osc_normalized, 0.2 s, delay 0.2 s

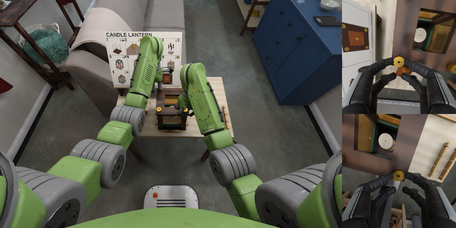R 479 -79 1012, 0 0 -100, 29 -96 0, 21, tips 18 -19 146, 18 18 146, -18 15 145, -18 -14 145. L 629 74 1014, 0 0 -100, -100 -9 0, 21, tips 18 18 147, 18 -19 147, -18 -13 144, -18 12 144. Base. Camera 101 0 1651, 50 0 -87, 0 -100 0

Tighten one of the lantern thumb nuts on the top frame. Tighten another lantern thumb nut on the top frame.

[-0.003, 0.022, 0.004, 0.000, -0.011, -0.341, 0.93, 0.000, 0.008, 0.002, 0.000, 0.000, 0.000, 0.000, 0.000, 0.000, 0.000, 0.000, 0.000, 0.020, 0.001, -0.002, 0.000, 0.001, -0.335, 0.93, 0.000, -0.007, -0.004, 0.000, 0.006, -0.003, 0.000, 0.000, 0.000, 0.000, 0.000, 0.000, 0.000, 0.000, 0.000]
